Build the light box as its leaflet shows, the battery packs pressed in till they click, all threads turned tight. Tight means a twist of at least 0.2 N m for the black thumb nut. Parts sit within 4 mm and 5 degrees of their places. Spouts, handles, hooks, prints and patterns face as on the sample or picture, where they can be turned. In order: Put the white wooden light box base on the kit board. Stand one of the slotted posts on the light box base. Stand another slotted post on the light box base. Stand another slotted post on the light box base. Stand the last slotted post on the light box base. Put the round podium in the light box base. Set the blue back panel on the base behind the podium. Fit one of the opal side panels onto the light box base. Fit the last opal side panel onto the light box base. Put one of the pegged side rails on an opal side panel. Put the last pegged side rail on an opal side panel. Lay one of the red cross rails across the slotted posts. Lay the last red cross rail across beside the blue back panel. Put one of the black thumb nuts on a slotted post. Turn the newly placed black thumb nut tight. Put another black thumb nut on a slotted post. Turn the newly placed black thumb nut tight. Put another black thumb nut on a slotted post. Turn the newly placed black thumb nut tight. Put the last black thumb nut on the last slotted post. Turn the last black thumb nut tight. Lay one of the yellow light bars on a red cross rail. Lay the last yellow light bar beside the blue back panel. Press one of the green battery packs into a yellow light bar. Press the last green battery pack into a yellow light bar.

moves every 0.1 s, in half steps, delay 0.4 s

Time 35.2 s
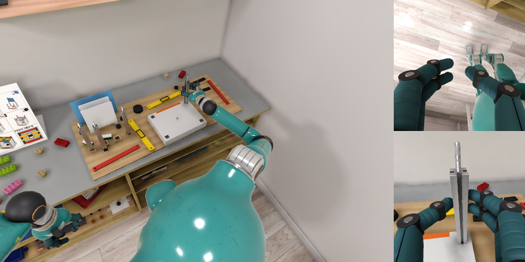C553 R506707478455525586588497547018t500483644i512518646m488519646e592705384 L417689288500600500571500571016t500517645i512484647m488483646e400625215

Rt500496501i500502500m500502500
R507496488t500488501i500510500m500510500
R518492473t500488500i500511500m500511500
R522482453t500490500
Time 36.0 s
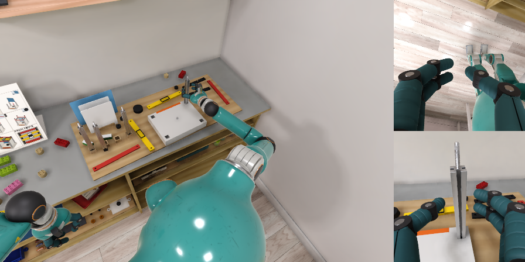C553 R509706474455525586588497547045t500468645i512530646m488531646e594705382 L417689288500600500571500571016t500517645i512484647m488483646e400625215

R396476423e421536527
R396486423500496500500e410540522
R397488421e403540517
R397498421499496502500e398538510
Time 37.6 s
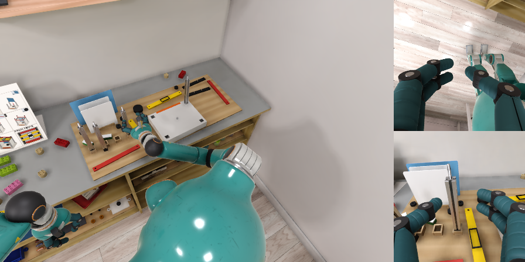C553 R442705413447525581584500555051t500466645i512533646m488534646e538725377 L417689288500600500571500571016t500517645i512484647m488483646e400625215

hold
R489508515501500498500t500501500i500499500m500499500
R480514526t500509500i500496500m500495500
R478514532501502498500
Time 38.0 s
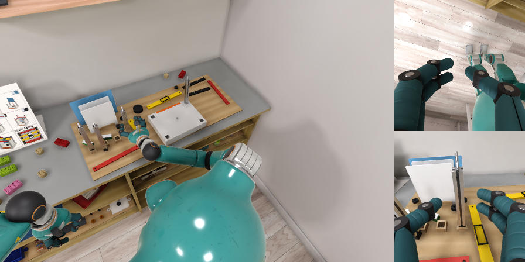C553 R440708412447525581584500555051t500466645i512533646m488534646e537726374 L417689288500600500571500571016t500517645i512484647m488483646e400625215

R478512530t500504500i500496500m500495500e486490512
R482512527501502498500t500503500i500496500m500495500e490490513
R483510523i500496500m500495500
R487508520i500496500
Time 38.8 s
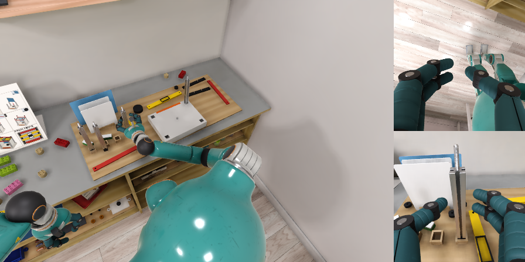C553 R434712421448525582584498554035t500474645i512527646m488526646e534723377 L417689288500600500571500571016t500517645i512484647m488483646e400625215

Ri500503502
hold
Rt500507500i500494500m500493500
Rt500505500i500497500m500497500
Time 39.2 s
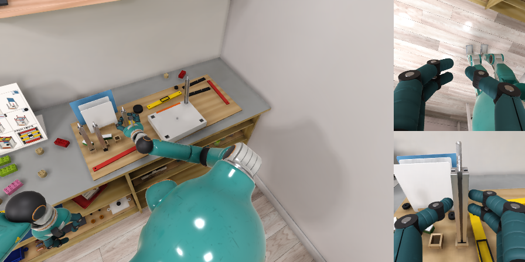C553 R432713423448525582584498554022t500481644i512521645m488520645e533723377 L417689288500600500571500571016t500517645i512484647m488483646e400625215

Rt500512496i500490497m500490497
Rt500504500i500495500m500495500
Rt500503500
Rt500505499i500497499m500496499
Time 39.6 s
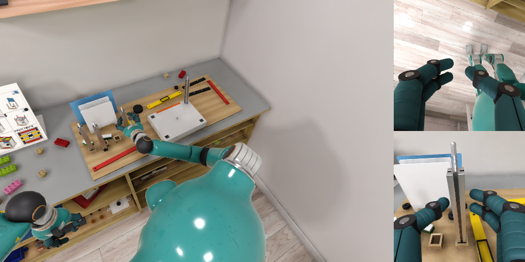C553 R432713423448525582584498554025t500479645i512521647m488521647e533723377 L417689288500600500571500571016t500517645i512484647m488483646e400625215

Rt500519491i500486494m500486494
Rt500530482i500477489m500476488
Rt500531480i500476488m500475487
Rt500531481i500475488m500474487
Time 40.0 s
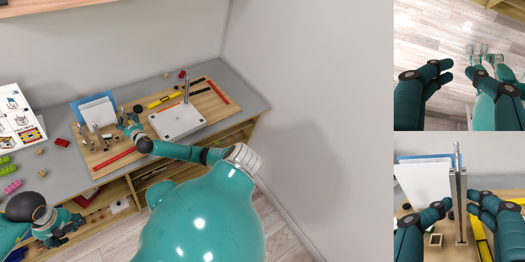C553 R433713423448525582584498554017t500483645i512517647m488517647e533723377 L417689288500600500571500571016t500517645i512484647m488483646e400625215

Rt500530482
hold
hold
R500476500
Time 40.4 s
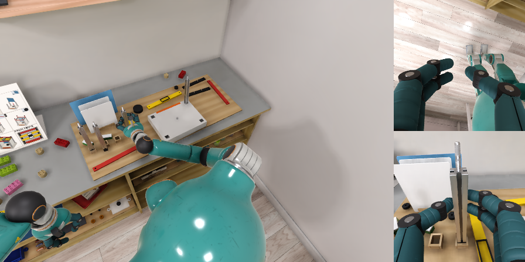C553 R433713423448525582584498554013t500486643i512516645m488516646e533723377 L417689288500600500571500571016t500517645i512484647m488483646e400625215

R501452503
R512430512e496480529
R530426526500498500500e512474538
R559430549e540476543
R582444568499498502500e568476544
R593466577e590480539
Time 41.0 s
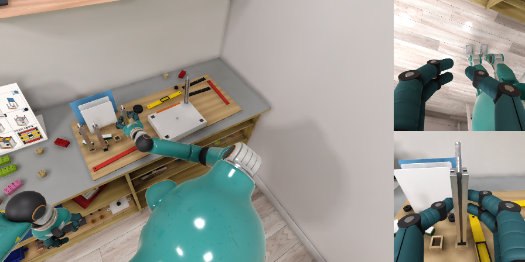C553 R433708423448525582584498554013t500486643i512516645m488516646e531722378 L417689288500600500571500571016t500517645i512484647m488483646e400625215

R590480574501498503500e597480529
R576508561e588488512
R556528546e573498497
R532534527
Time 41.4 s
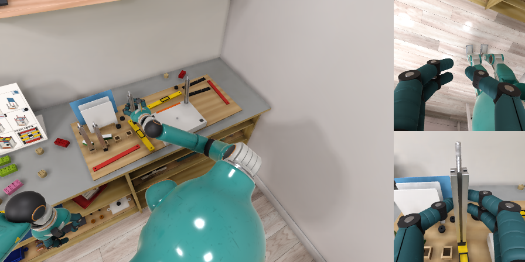C553 R444694433447525581584499555013t500486643i512516645m488516646e539717387 L417689288500600500571500571016t500517645i512484647m488483646e400625215

R514528513
R503518503
hold
hold
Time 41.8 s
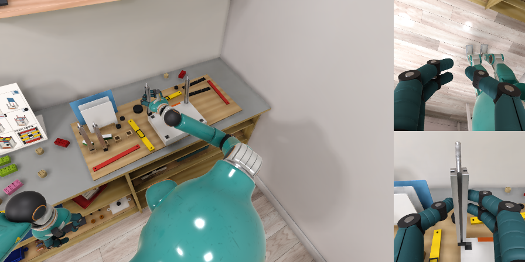C553 R460694446446525580583500556013t500486643i512516645m488516646e557714390 L417689288500600500571500571016t500517645i512484647m488483646e400625215

R500500500
R500502500
R498504499500504500500
R496508498499508497500
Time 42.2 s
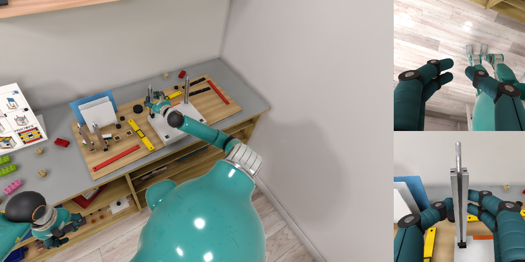C553 R462698448446524581583499556013t500486643i512516645m488516646e560715389 L417689288500600500571500571016t500517645i512484647m488483646e400625215

R496510500500508496500
R496510500502508496500
R499510502
R500512500
R501512498
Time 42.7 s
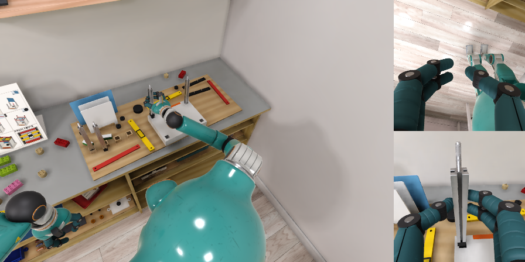C553 R462699447448525582584499554013t500486643i512516645m488516646e558716388 L417689288500600500571500571016t500517645i512484647m488483646e400625215

R501512498
R500512500
R500512500
R500510500e506498502
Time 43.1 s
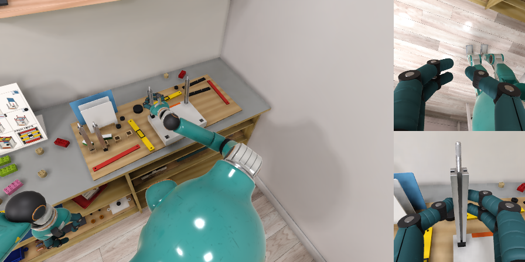C553 R461702448452525584586497550013t500486643i512516645m488516646e556717387 L417689288500600500571500571016t500517645i512484647m488483646e400625215

R500512500
R500510500t500529483m500473486
R500510500
R500510500
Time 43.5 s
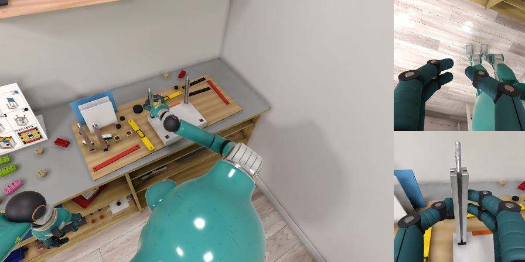C553 R461704448452525584586497550013t500486643i512516645m488516646e557718385 L417689288500600500571500571016t500517645i512484647m488483646e400625215

R500510500
hold
R500504500498500499500
hold
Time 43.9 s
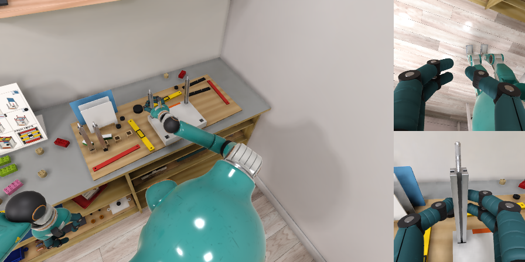C553 R461707448452525584586497550013t500486643i512516645m488516646e558719385 L417689288500600500571500571016t500517645i512484647m488483646e400625215

R500504500
Rt500517492i500485494m500484493
R501504498t500502500i500498500m500498500
Rt500499500i500501500m500501500
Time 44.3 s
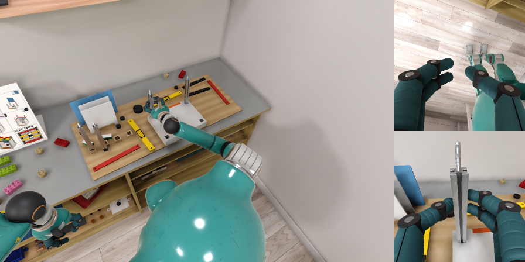C553 R461707448452525584586497550013t500486643i512516645m488516646e558719385 L417689287500600500571500571016t500517645i512484647m488483646e400625215

Rt500498500i500503500m500502500
Rt500497499i500503499m500503499
Rt500497500i500504500m500504500
Rt500497500i500503500
Rt500497501m500503501
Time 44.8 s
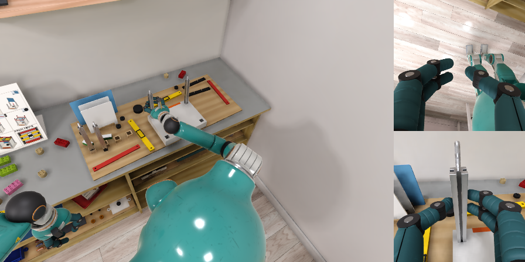C553 R461708447452525584586497550017t500483644i512518646m488518646e558719385 L417689287500600500571500571016t500517645i512484647m488483646e400625215

Rt500496501i500502500m500502500
Rt500496501i500502501m500502500
Ri500502501
Rt500498501
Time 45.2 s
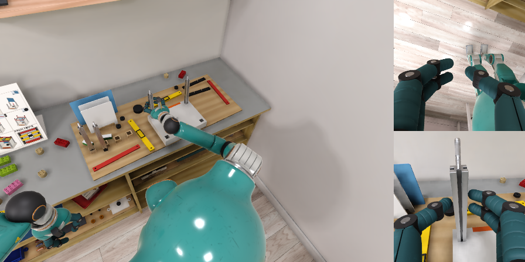C553 R461708447452526584586497550024t500480644i512521646m488521646e558719385 L417689288500600500571500571016t500517645i512484647m488483646e400625215

hold
hold
hold
hold
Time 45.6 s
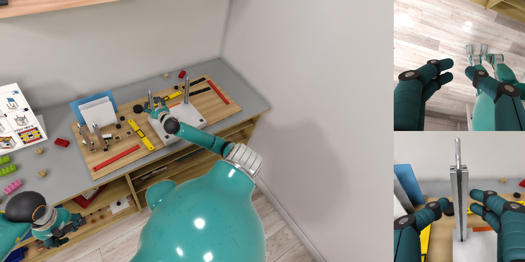C553 R461708447452526584586497550030t500476645i512523647m488523646e558719385 L417689288500600500571500571016t500517645i512484647m488483646e400625215

hold
hold
hold
R511496485t500492500i500508500m500508500
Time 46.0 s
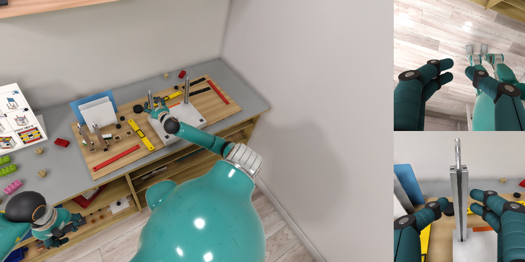C553 R461708447452526584586497550031t500475646i512523647m488523646e558719385 L417689288500600500571500571016t500517645i512484647m488483646e400625215

R522490470t500489500i500511500m500511500
R529482454e524506489
R524474445500496500500t500495500i500505500m500505500e525500493
R488466447497476497500e518482519
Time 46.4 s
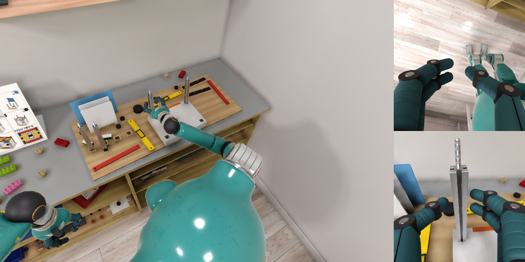C553 R462708447452526584586497550031t500475646i512524647m488524646e558719385 L417689288500600500571500571016t500517645i512484647m488483646e400625215

R448458454493454495500e511458546
R429468458492440494500e511444559
R427478458493438495500e513436560
R427490458493436497500e510432557
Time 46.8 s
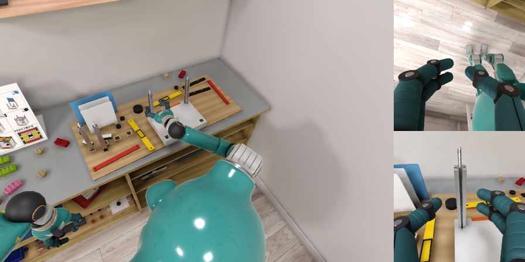C553 R466703437449526582585497553051t500465646i512534647m488534646e562720382 L417689287500600500571500571016t500517645i512484647m488483646e400625215

R427492458494436499500e505426554
R429500458496436500500
R432506462497438501500
R446506473497450503500
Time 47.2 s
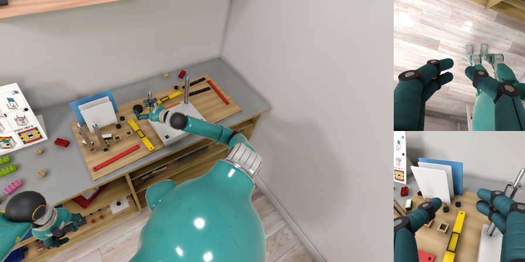C553 R453698428425532558560497580051t500465646i512534647m488534646e565710393 L417689288500600500571500571016t500517645i512484647m488483646e400625215

R462506482497464503500e482426538
R470508485498470504500e478432532
R470508489498474504500e472456520
R469512491498474504500e462504503
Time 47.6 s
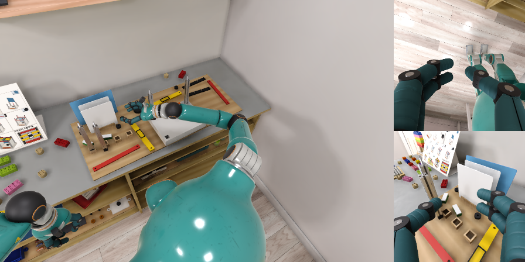C553 R435698417407534513514500599051t500465646i512534647m488534646e564694404 L417689288500600500571500571016t500517645i512484647m488483646e400625215

R465516485498468504500e450552485
R464520482498464506500e439572474
R466522483499464506500e433564473
R470528485499466506500e430548474
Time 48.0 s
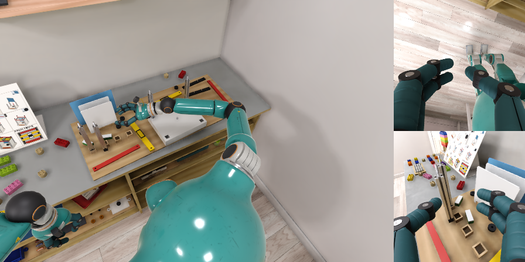C553 R428699414405531492492502600051t500465646i512534647m488534646e559681411 L417689288500600500571500571016t500517645i512484647m488483646e400625215

R477532488499472506500e441532479
R487526494500484504500
R494520498499494502500
R498510499
